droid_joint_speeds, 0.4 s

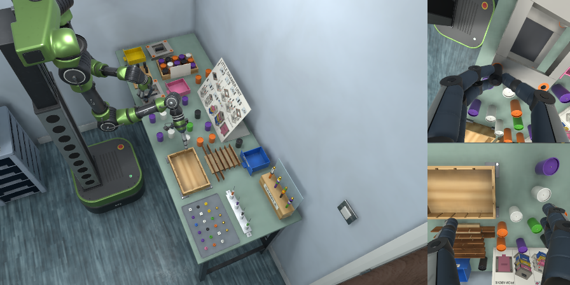R joints 14 2 111 -37 -96 -119, 457 -384 179, 0 0 -100, -9 100 0, 126, tips 0 -75 146, 12 74 147, -12 74 147. L joints -48 -2 110 -34 -91 -118, 381 -29 141, -4 -2 -100, 94 34 -4, 8, tips 0 11 143, 12 -15 145, -12 -13 145. Torso joints 732. Base. Camera 139 -1305 1669, 27 46 -84, 91 -40 7

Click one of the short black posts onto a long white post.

[0.00, -0.01, 0.01, 0.00, 0.00, 0.00, 0.00, 0.000, 0.000, 0.000, 0.000, 0.000, 0.000, 0.000, 0.000, 0.000, 0.00, 0.01, 0.05, 0.00, -0.04, -0.03, 0.88, 0.000, 0.043, 0.014, 0.000, -0.039, 0.009, 0.000, -0.041, 0.011, 0.001, 0.000, 0.000, 0.000]
